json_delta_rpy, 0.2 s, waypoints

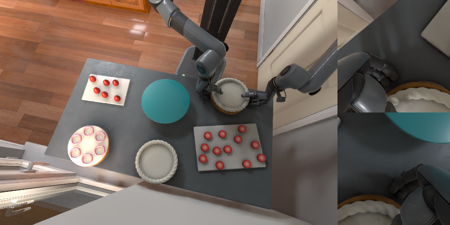R 554 143 863, -17 72 -67, 15 -66 -74, 64, tips 17 6 124, 27 86 124, 6 87 125, -16 87 121. L 514 307 864, 17 -72 -67, 16 -65 74, 64, tips 17 -7 124, 27 -87 125, 6 -87 125, -16 -88 121. Base. Camera 964 88 1614, -30 -13 -95, -40 92 0

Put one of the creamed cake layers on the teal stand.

{"right": {"position": {"x": -0.1, "y": 1.1, "z": -3.2}, "grip": 0.66, "thumb": {"thumb_x": 0.0, "thumb_y": 0.5, "thumb_z": -0.6}, "index": {"index_x": 0.1, "index_y": -0.1, "index_z": 0.0}, "middle": {"middle_x": 0.0, "middle_y": -0.1, "middle_z": 0.0}, "ring": {"ring_x": -0.4, "ring_y": -0.2, "ring_z": 0.0}}, "left": {"position": {"x": 0.7, "y": -1.8, "z": -3.2}, "rotation": {"roll": 0.1, "pitch": -0.1, "yaw": 0.1}, "grip": 0.67, "thumb": {"thumb_x": 0.1, "thumb_y": 0.3, "thumb_z": 0.0}, "index": {"index_x": 0.0, "index_y": -0.5, "index_z": 0.0}, "middle": {"middle_x": 0.0, "middle_y": -0.5, "middle_z": 0.0}, "ring": {"ring_x": -0.4, "ring_y": 0.2, "ring_z": 0.0}}}
